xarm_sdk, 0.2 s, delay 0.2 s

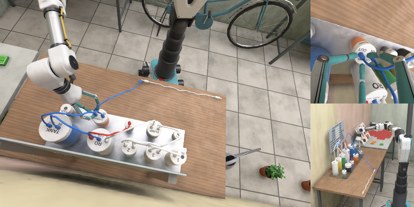R 528 -521 143, 17 31 -93, 46 82 36, 26, tips 0 -19 199, 17 10 199, -17 10 199. Base. Camera 808 -358 909, -36 17 -92, 13 98 13
arm.set_servo_cartesian([528.2, -520.5, 143.1, 159.2, -0.3, 150.8])
arm.set_gripper_position(126)
arm.move_thumb(0.0, -19.4, 199.4)
arm.move_index(16.5, 10.0, 199.3)
arm.move_middle(-16.8, 9.6, 199.4)
base.move(0.0, 0.0, 0.0)

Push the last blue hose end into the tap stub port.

arm.set_servo_cartesian([526.2, -523.9, 148.3, 159.2, -0.2, 150.8])
arm.set_gripper_position(140)
arm.move_thumb(0.0, -21.5, 199.5)
arm.move_index(17.6, 10.5, 199.4)
arm.move_middle(-17.9, 10.1, 199.5)
